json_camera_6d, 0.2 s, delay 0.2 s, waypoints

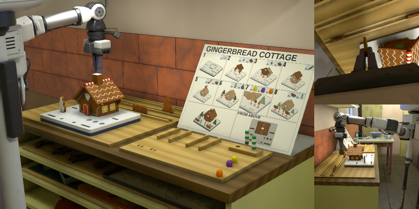R -219 -122 1872, 2 96 26, 67 18 -72, 7. Base. Camera 1360, -2 -97 -26
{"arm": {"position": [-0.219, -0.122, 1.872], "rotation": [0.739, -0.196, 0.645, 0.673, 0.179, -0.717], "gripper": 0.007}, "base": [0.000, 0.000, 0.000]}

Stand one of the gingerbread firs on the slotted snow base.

{"arm": {"position": [-0.260, -0.124, 1.838], "rotation": [1.000, -0.022, -0.007, -0.001, 0.253, -0.968], "gripper": 0.000}, "base": [0.000, 0.000, 0.000]}
